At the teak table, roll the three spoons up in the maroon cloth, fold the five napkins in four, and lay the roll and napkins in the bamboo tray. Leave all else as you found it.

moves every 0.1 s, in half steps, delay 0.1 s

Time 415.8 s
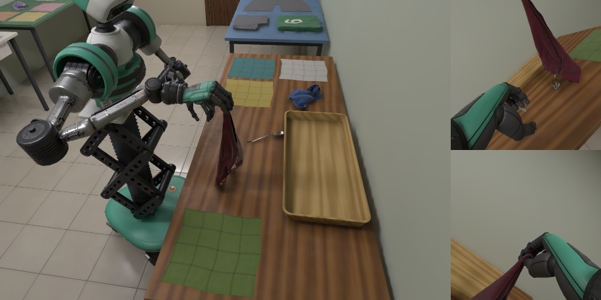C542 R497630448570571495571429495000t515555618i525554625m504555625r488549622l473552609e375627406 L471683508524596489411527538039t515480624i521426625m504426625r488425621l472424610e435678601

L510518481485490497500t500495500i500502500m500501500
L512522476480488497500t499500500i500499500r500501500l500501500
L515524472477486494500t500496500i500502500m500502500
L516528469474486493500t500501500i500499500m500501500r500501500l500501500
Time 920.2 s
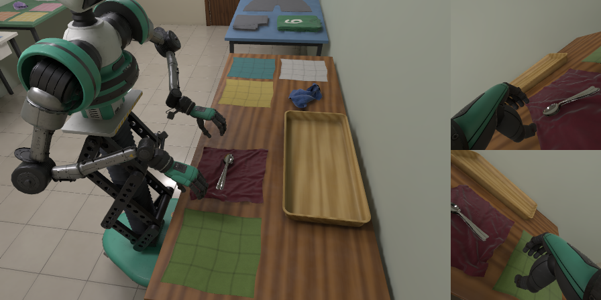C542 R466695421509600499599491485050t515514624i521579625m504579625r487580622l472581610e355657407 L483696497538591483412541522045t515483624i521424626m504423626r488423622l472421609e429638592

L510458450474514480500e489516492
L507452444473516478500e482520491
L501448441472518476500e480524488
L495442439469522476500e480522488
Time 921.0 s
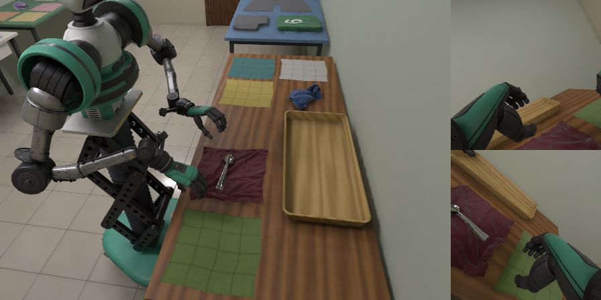C542 R466695421508600499599491485050t515514624i521579625m504579625r487580622l472581610e355657407 L484675474553563443435573521045t515483624i521424626m504423626r488423622l472421609e424646588

L458474450489534479500e466528482
L458488454497534481500e463526481
L457508461506532486500e459524481
L460528471513528491500e456522480
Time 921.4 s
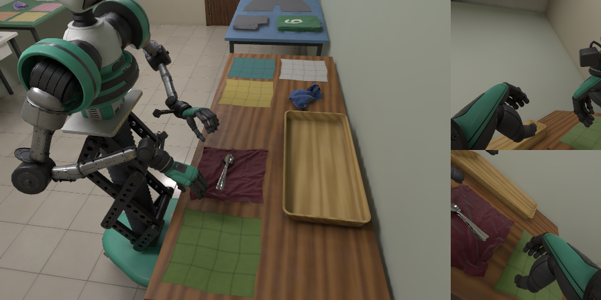C542 R466695421509600499599491485050t515514624i521579625m504579625r487580622l472581610e355657407 L476669463546550427453584528045t515483624i521424626m504423626r488423622l472421609e417651584

L459540481519526497500e455518483
L454542490523524506500e453512488
L451540501526520516500
L458538515530512523500e447502498
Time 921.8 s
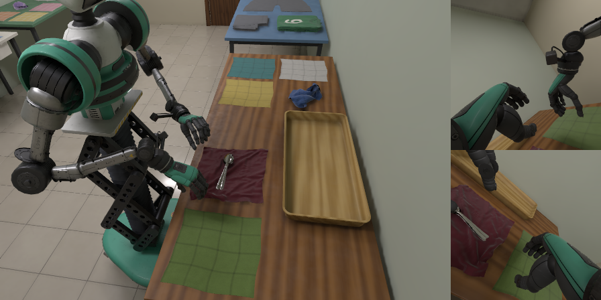C542 R466695421509600499599491485050t515514624i521579625m504579625r487580622l472581610e355657407 L467676458533558426461580546045t515483624i521424626m504423626r488423622l472421609e407655580

L471544531534502525500e448498500
L489552548539490527500e448496500
L501554563539478527500e448494500
L510550571537470523500e450494499
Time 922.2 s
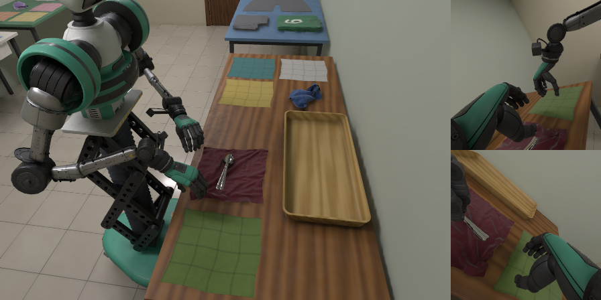C542 R466695421509600499599491485050t515514624i521579625m504579625r487580622l472581610e355657407 L460686464520578440451560563045t515483624i521424626m504423626r488423622l472421609e397655580

L517542579535464520500e452492498
L520534586533460516500e456490498
L523526587530458514500e461490498
L522520585526456511500e464492496
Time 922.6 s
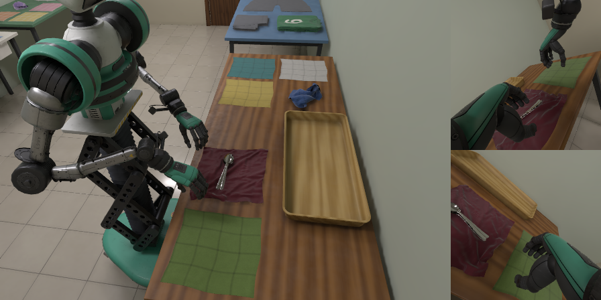C542 R466695421509600499599491485050t515514624i521579625m504579625r487580622l472581610e355657407 L463695480517592465429536560045t515483624i521424626m504423626r488423622l472421609e388653580

L519512580522460507500e469492496
L517508572518464504500e474492498
L514502561514470502500e478494498
L510500545512476501500e485496497
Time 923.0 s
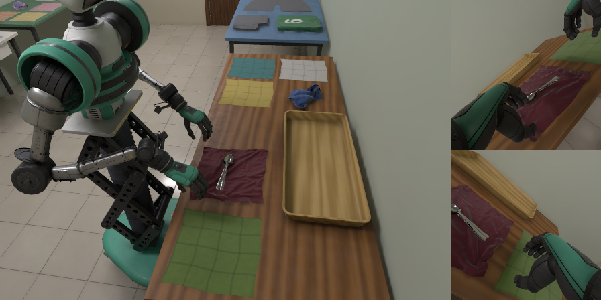C542 R466695421509600499599491485050t515514624i521579625m504579625r487580622l472581610e355657407 L467699498518597485412523542045t515483624i521424626m504423626r488423622l472421609e381651580

L505498531509484500500e489498497
L504498516504490500500e495498498
L501500506502496499500e497500499
hold
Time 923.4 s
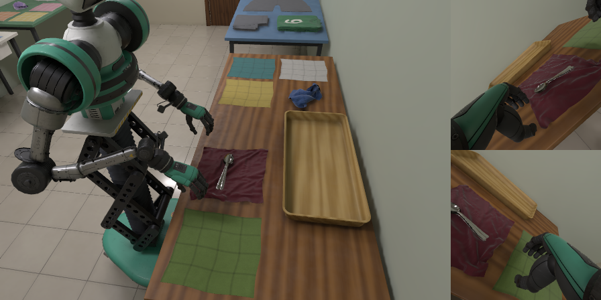C542 R466695421509600499599491485050t515514624i521579625m504579625r487580622l472581610e355657407 L468699506519598493407521531045t515483624i521424626m504423626r488423622l472421609e379650580

hold
hold
R498502505i500501500l500501500 L499502498i500499500r500499500
R497506511499498498500m500501500 L499504498t500501501i500498500m500499500r500498500l500499500
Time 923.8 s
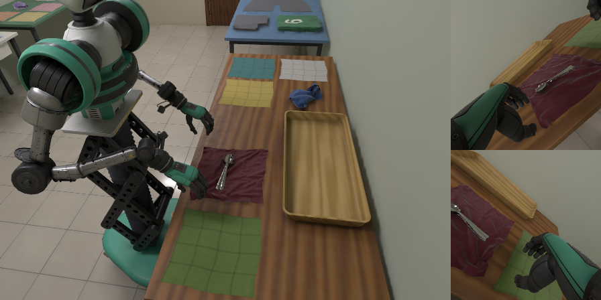C542 R466695421509600499598491485050t515514624i521579625m504579625r487580622l472581610e355657407 L468699506520598493407521531045t515483624i521424626m504423626r488423622l472421609e379650580

R492512520501496497500 L496510497t500501501
R489518526500494496500t500499500l501501500 L495514498t500502500i500498500m500498500l500498500
R486524534500494496500 L494518497r500499500
R483528541500492496500i500501500r500501500 L494522497i500498500m500498500r500499500l500498500
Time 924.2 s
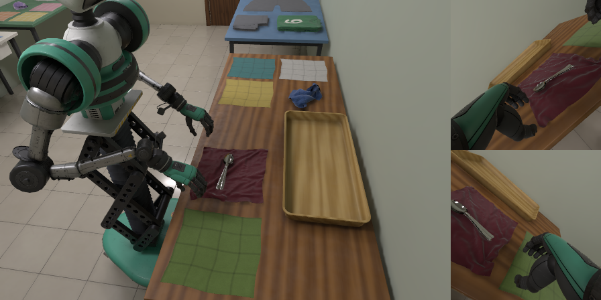C542 R464698425511599499599489488051t515514624i521580625m504580625r487580622l472583610e353656408 L468701505520598493407521531049t515485625i521421626m504421626r488421622l472419609e378650579

R481530546499492494500 L494526497
R480534549499492494500m500501500l500501500 L491528496t500502500r500498500l500498500
R481536550499492494500 L491528496m500499500
R481536550501490493500t501499500i500501500r500501500 L491528496i500499500m500498500r500498500
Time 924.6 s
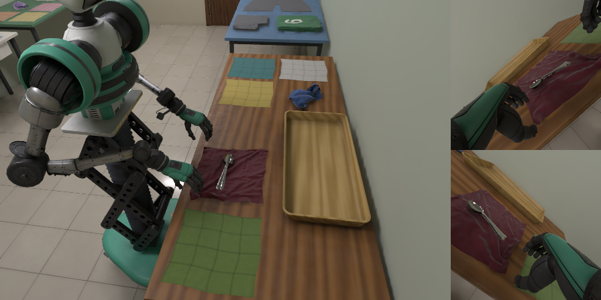C542 R460704434514599499599486493052t514513624i521581625m504581625r487581622l473583610e348655413 L466706504520598493407521531052t515486624i521420626m504420626r488420622l472417609e376651577

R482536548501490493500 L494530497
R483534545501492493500m500501500 L494530497t501502500i500498500r500498500l500499500
R484534538500494496500t500499500 L494528497r500499500
R488530533500494496500l500501500 L494526497i500498500m500499500r500499500l500498500
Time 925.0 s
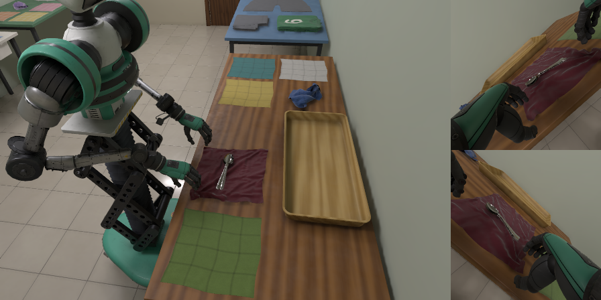C542 R457712444519598500598481499053t515513624i521581625m504581625r487582622l473584610e345654418 L465712503520598493407521531055t515488624i521419626m504418626r488418622l472416609e375652575

R491526523 L496524497t500501500r500499500
R493524517499496498500 L497522499
R497522506 L500518500
R499518503 L500516500
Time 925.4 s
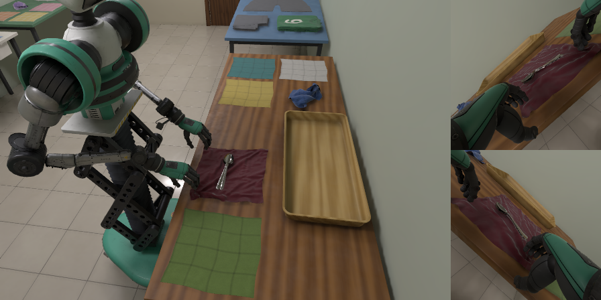C542 R455717448521598500598479503054t515512624i521581625m504582625r487582622l473585610e344654422 L464717503520598493407521531057t515489624i521417626m504418626r487417622l472414609e374652573

R502516499 L500516500
R500516500 L500516500
R500516500 L500516500
R500514500 L500514500
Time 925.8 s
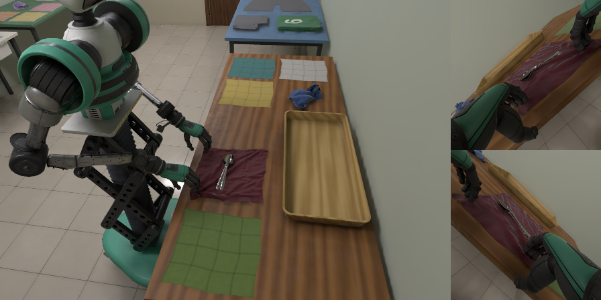C542 R455721448521598500598479503054t515512624i521581625m504582625r487582622l473585610e344654423 L464720503520598493407521531057t515489624i521417626m504418626r487417622l472414609e374653572

R502512499 L500514500
R500510500 L500510500
R500508500 L500508500
R500504500
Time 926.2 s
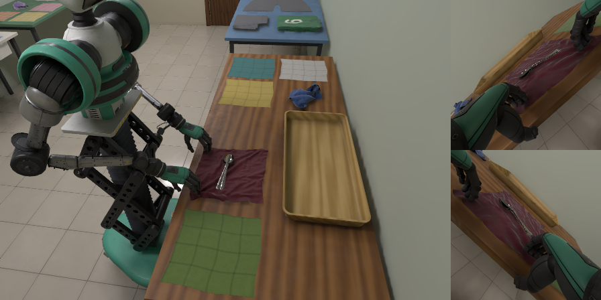C542 R455723448521598500598479503054t515512624i521581625m504582625r487582622l473585610e345655423 L464723503520598493407521531057t515489624i521417626m504417626r487417622l472414609e374654570

hold
L500500500
R500500500
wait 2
R500500500 Lm500499500
R500502500 L500502500
R500504500 L500504500
R500504500t500501500r500498500l500499500 L500504500t500498500i500502500m500502500r500502500l501502500
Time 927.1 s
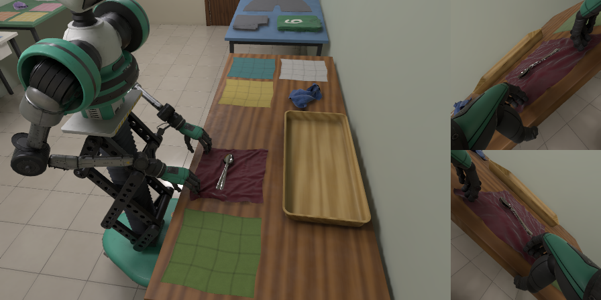C542 R455724448521598500598479503054t515512624i521581625m504582625r487582622l473585610e345655424 L464723503520598493407521531057t515489624i521417626m504417625r487417622l472414609e373654570

R498504501502500499500t500505500i500497500m500499500r500494500l500493500e501498493 L498504501t500495500m500501500r500506500l501506500
R496502502501500497500t500502500i500498500m500498500r500498500l500499500e499498489 L496504500501502497500t500498500m500502500r500502500l500502500
R494502501501500497500t500505500i500497500r500496500l500496499 L494504501t500496500i500502500r500505500l500505500
R494502501501500497500t501513498i500494499m501496499r500497500l500497499 L494504501499500498500t500488498i500507499m500505499
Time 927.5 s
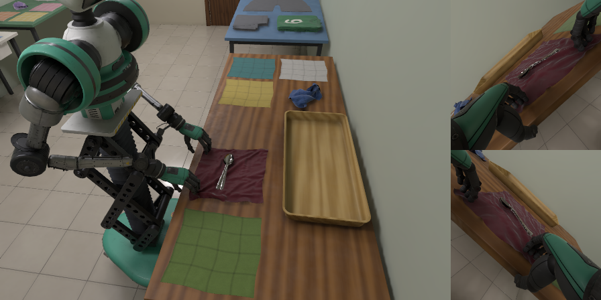C542 R455724448522598501597478502051t515514624i521580625m504582625r487578622l473580610e345655423 L464724503521598493408522532053t515486624i521419626m504417625r488421622l473419609e373654570

R494502501501500497500t501522496i500489498m501493499l500495500 L494502501499500498500t500498500i500504500m500505500r500501500l500501500
R496502502501500497500t501523495i500487498m500492499r500497500l500496500e496496500 L494502501498500496500t500494499i500505499m500503500r500503500l500502500
R496502502501500497500t502528492i499485497m500491499r500497500l500496500e496496500 L494502501t501486498i500509499m500505500r500504500l500504500
R498502501498500496500t502525493i499488498m500492499r500496500l500496500e496498502 L494504501499500498500t501483497i500510499
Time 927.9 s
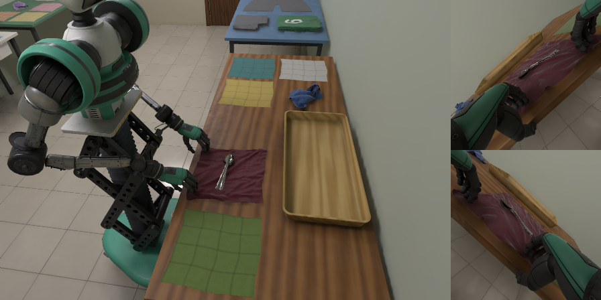C542 R454724449525597501597475502037t516522624i521573624m504576624r487575622l473577609e343654423 L463724503523597492408525532044t515481624i521422625m504421625r488423622l473421609e371653569

R500502500498500496500t501521495r500495500l500496500e496498505 L496504500500500496500t500504501i500501501m500501501r500501500l500501500
R503502501500500496500t501515496i500494500m500497500r500495500l500496500e497498504 L497504499500500496500t499504501m500501501r500502500l500502500
R503502501502500495500t500511498i500496501m500498501r500495500l500495500e497498504 L497504499500500496500t500497500i500503500m500501500r500503500l500503500
R501504502500500496500t500509498i501498500r500496500l500496500e496498505 L496504500498500496500t501486497i500507498m500504499r500504500
